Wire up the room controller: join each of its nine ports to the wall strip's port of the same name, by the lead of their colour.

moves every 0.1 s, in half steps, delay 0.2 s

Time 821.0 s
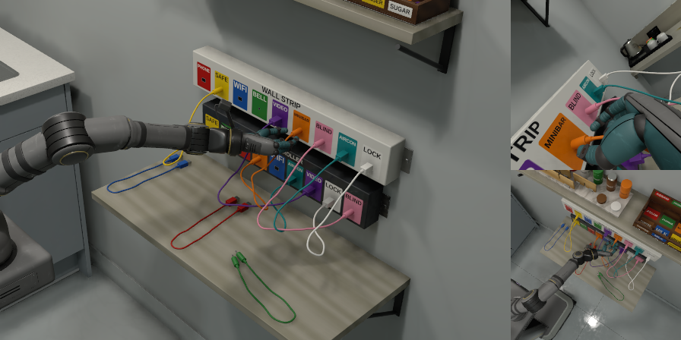C534 R527715610575505566565513425015t512521604i513559605m505536561e416688554

R479468486495498503500
R448454479485494505500
R420450479474490510500m500500499
R390456494468490513500
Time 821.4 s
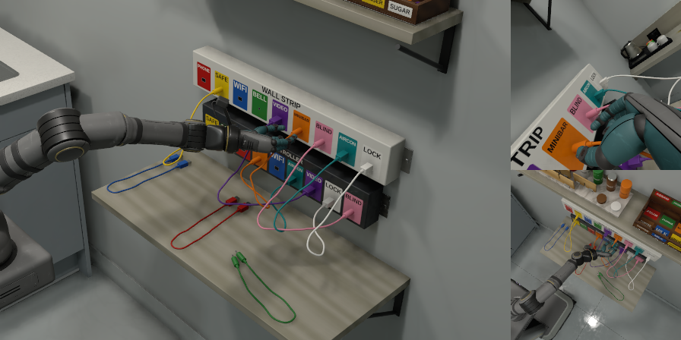C534 R525712609575507566565512425016t513520604i513559605m505537563e414685553

R375468518467490516500
R369480546471492515500
R372488568475496516500t500501500e407450531
R375494583481498515500t500503500i500498500m500500499e425466531
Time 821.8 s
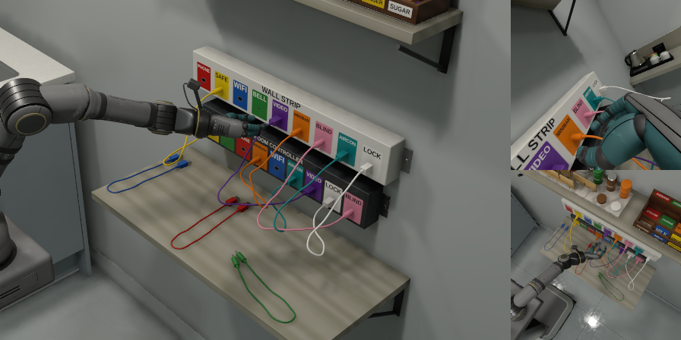C534 R506705609570524567569503428016t513520604i513559605m505537562e398669552

R381498590485498514500t500501500i500499500m499500500
R384502597488498511500t500502500i500498500m500500499
R387508599488500511500t500499500i500500501m500500501
R390512602490500510500
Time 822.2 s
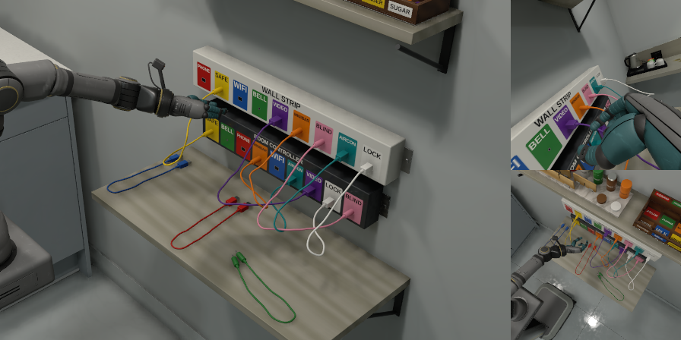C534 R484705623566537565570500429013t513521604i513558605m505537562e384662557

R392516602490500510500i500501500
R395524601492500510500
R397532601492500510500e547526545
R405550599492500510500
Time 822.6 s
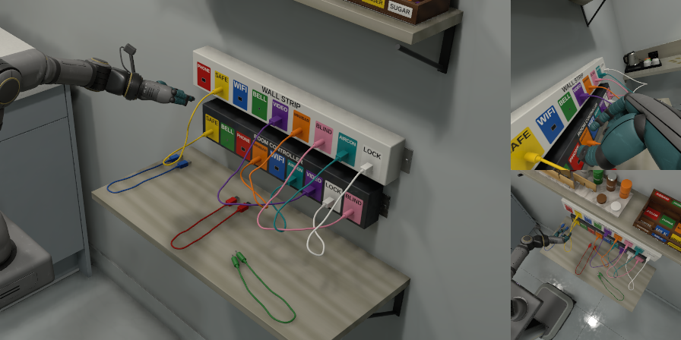C534 R464707641564545562570500429014t513521604i513558605m505537563e382661562

R414568593492500508500
R432592583493498508500
R450614569495500505500
R471630552495500505500
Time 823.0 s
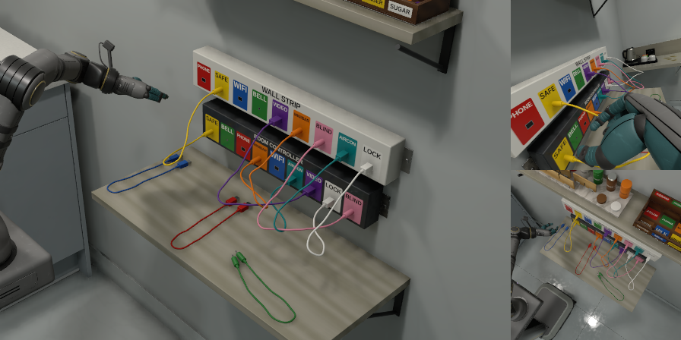C534 R447717658561552560570500428015t513520604i513559605m505537563e390667572

R488640538497502505500
R504644526498502502500
R514646517498504502500e533588558
R521640514498504502500
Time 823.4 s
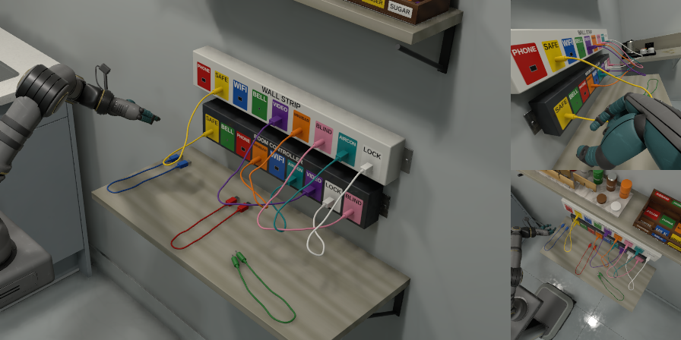C534 R441740667560555558569500428015t513520604i513559605m505537563e397679587

R525630509498506502500
R522606507500506500500
R517580504
R511546502
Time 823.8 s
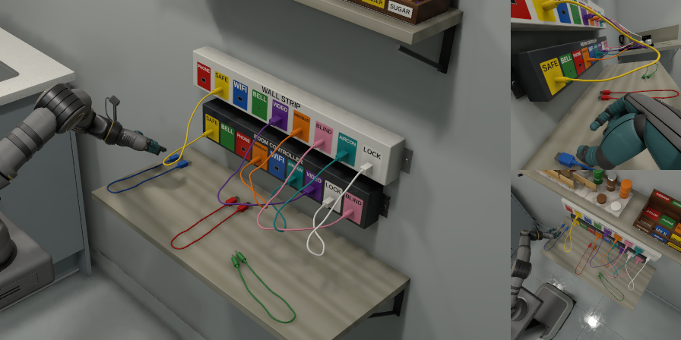C534 R445765669562556555567500426015t513520604i513559605m505537563e402695597

hold
hold
hold
hold
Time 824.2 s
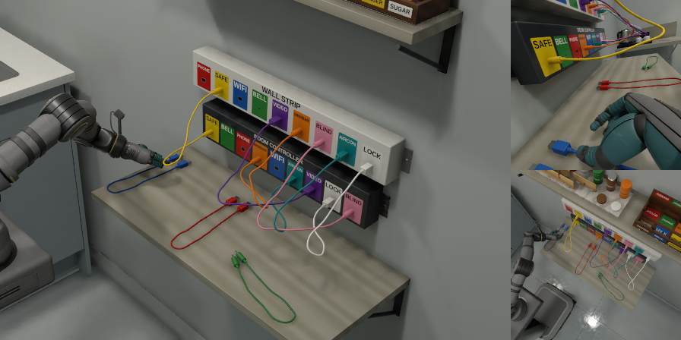C534 R447773670562556555566500425015t513520604i513559605m505537563e403702601

hold
R502498498
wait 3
R509502504500502502500
R519506512
R532512524498504502500
R540520532
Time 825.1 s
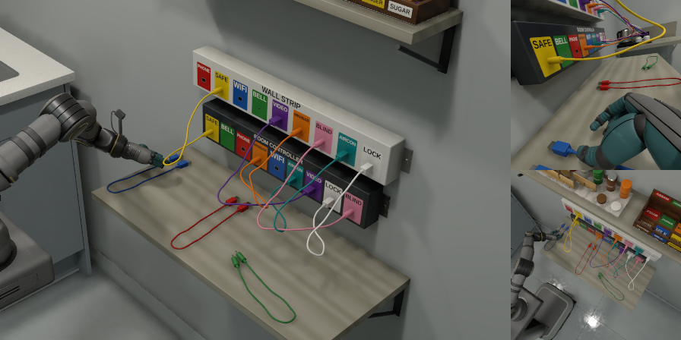C534 R448773670562556554565500424015t513520604i513559605m505537563e403702600

R543528536498502502500
R538536531498502500500
R525538521
R514532509
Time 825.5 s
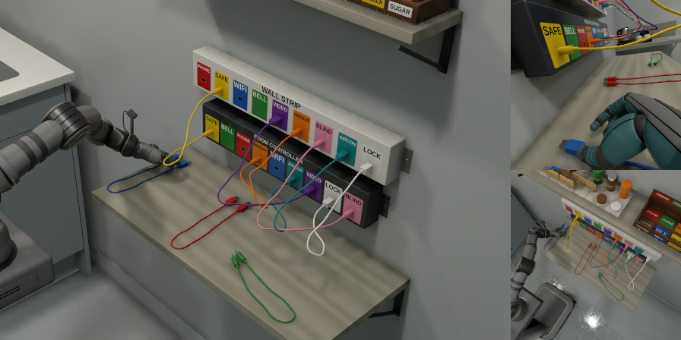C534 R454777676563558553564500423015t513520604i513559605m505537563e402709604

R509520504
R507510505
hold
hold
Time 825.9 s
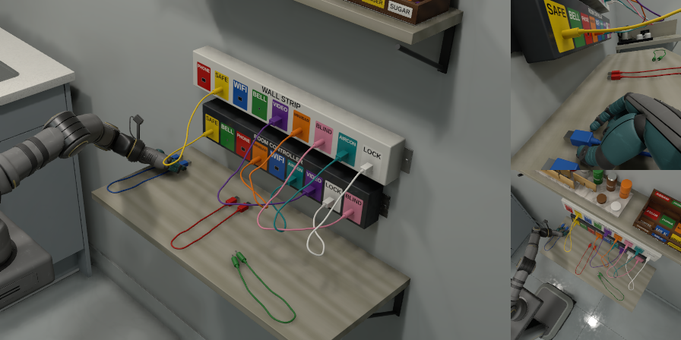C534 R457782678563558552564500423015t513520604i513559605m505537563e401717606

Ri500499500
Rt500506499i501494499m500500498
Rt500511498i501488497m500500497
Rt501514496i502486496
Rt500512497i501489497m500500497
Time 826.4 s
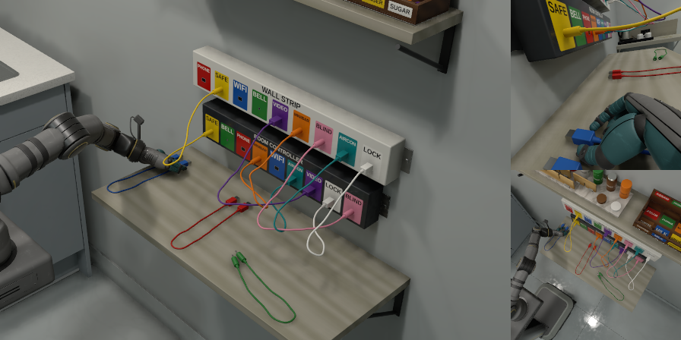C534 R457782678563558552564500423011t514523604i514556605m505537562e400718607

Rt500505499i500496499m500500497
Rt500501500i500499500
Ri500499500m500500497
Rt500503500i500497500
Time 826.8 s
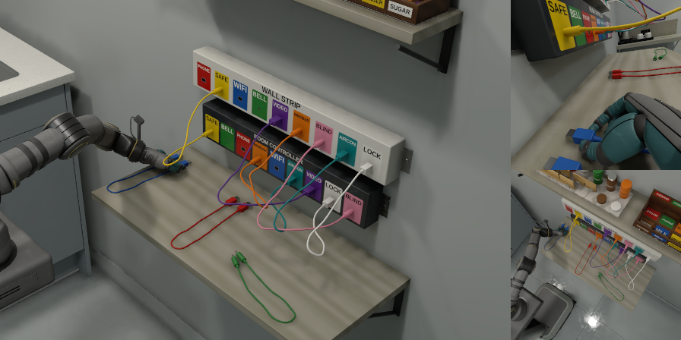C534 R457782678563558552564500423005t514527603i514552604m505537558e400718607

Rm500500497
Ri500496499
Rt500505499i501495499m500501498
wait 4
R502502500
hold
hold
R500490490t499507498i500492498
R497478476500498500500t500509497i501491497
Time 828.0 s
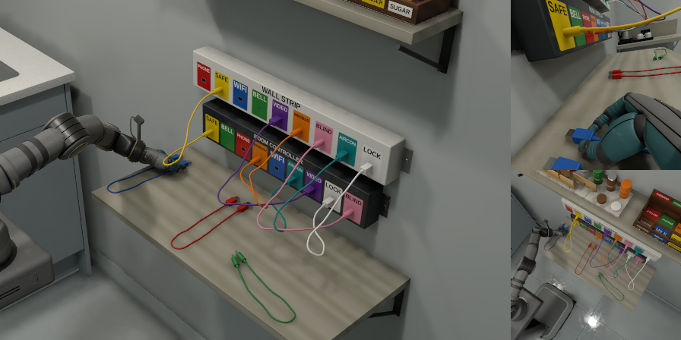C534 R457782678563557552564500423005t514527604i514552605m505538554e400718607

R493470450500494500500t500507498i501493498m500500499
R489470425502492500500t500505499i501495498
R490476400502492500500t501506499i501494498e536414433
R493482387502492500500t501508498i501492497e533420427
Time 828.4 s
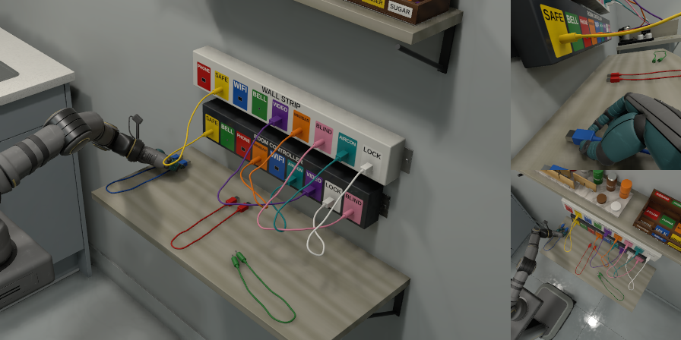C534 R457780675563557553565500424005t513527604i513551605m505538553e403712604

R498486382500494500500t501510497i501491497
R504488380500494500500t501511496i501489496
R514492380t501513496i502488496
R521492381t501513496
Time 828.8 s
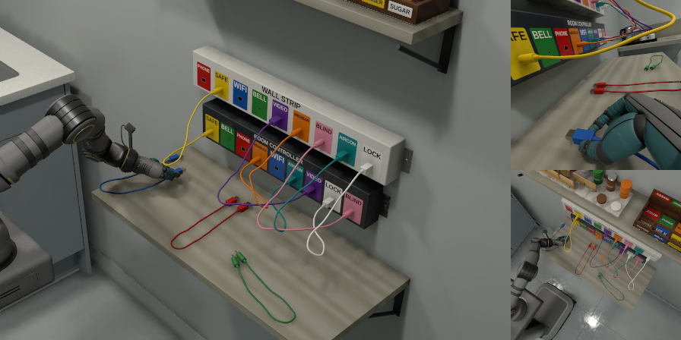C534 R455776657560556557569500427005t513527604i513551605m505538553e409697592

R529492383t501511497i502490497
R538490387t500509497i501491497
R548486393t500504499i500495499
R555480398498500502500e493462434
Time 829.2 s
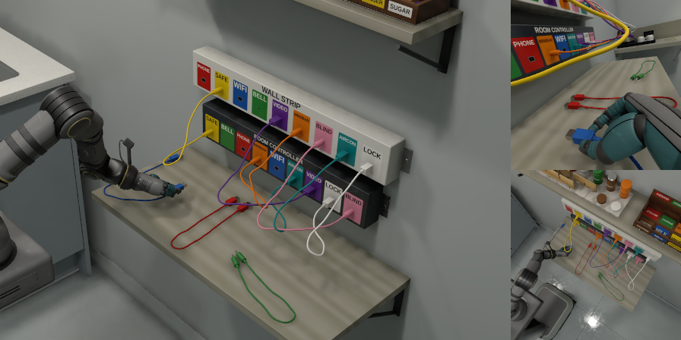C534 R458774636559556558570500429004t513528604i514551605m505538553e410687580

R561466406m500500501e485460434
R566450418
R563428441498500500500
R557412463497500503500t500506498i501493498
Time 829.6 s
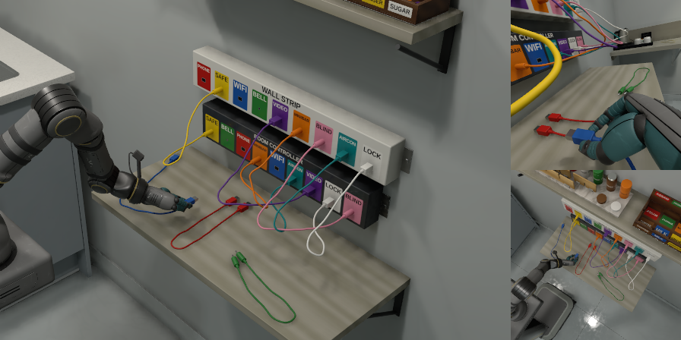C534 R468771617558557558570501429005t513527604i513552605m505538553e409680569

R552400484
R553396500
R565408516498500500500
R582426527498500500500
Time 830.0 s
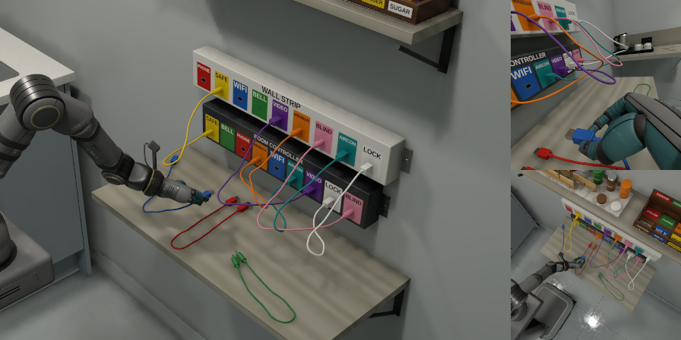C534 R478757609558559557570500429005t513527604i513551605m505538553e400671562

R597458532t501507499
R605488532t501509498i501492497
R604514524t501510498i502490497
R595530520t501512496i502489496m500500499
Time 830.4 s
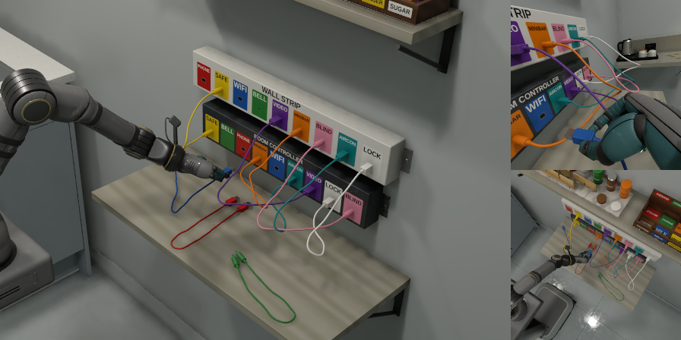C534 R491743613557560556570500429005t513527604i513551605m505538553e399670563

R571538513t501513496i502488496
R545538510502500498500t501515495i502486495e541548507
R522526505
Rt501512496i502488496
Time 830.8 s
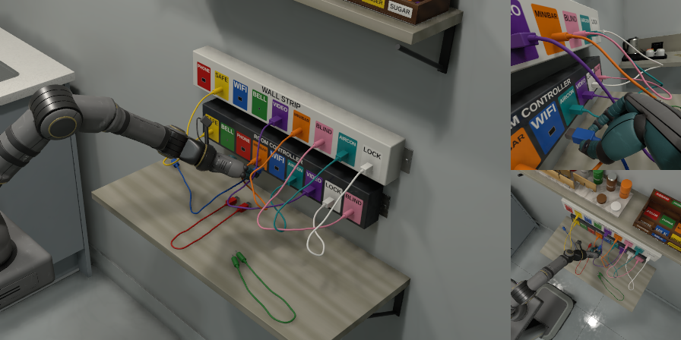C534 R508747617557560556570500429004t513528604i513551605m505538553e410681566

R502504500t500508498i501493498
Rt500506498i501494498
Rm500500501
hold
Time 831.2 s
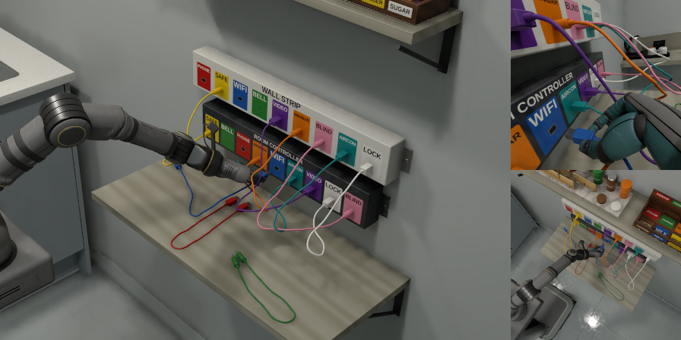C534 R511750618558559557570500429004t513528604i513551605m505538553e413684566

hold
R508498507499502504500
R516496515496502509500
R523494520494504512500
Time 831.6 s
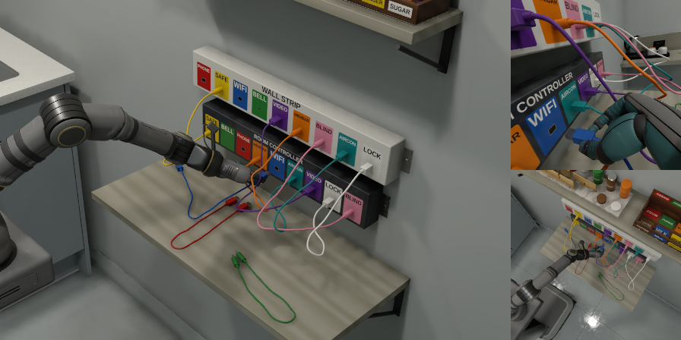C534 R511750618558559557570500429005t513527604i513551605m505538553e413684566

R521496522495502513500
R518496518498502509500
R513498513
R513498511
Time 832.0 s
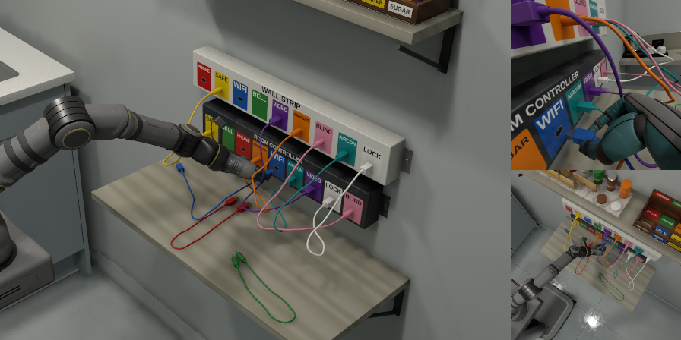C534 R514750621555564554569502427005t513527604i513551605m505538553e414687569

R511500512
R508500508
hold
R503500503t501508498i501492498
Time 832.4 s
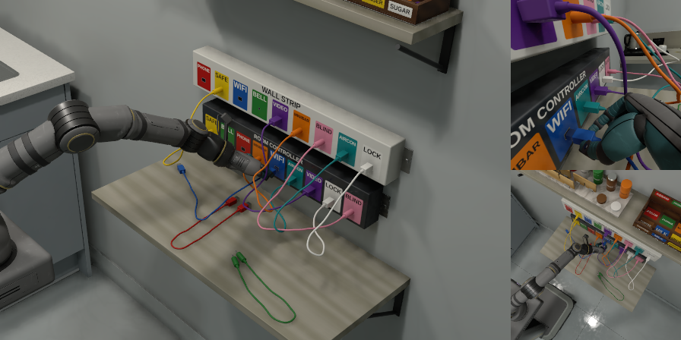C534 R516750623554565553568503427005t512527604i513551605m505538553e416690570

Rt502510498i502491498
Rt502511497i502489497
Rt502512496i502488496
Rt503513496i502486495m500500499
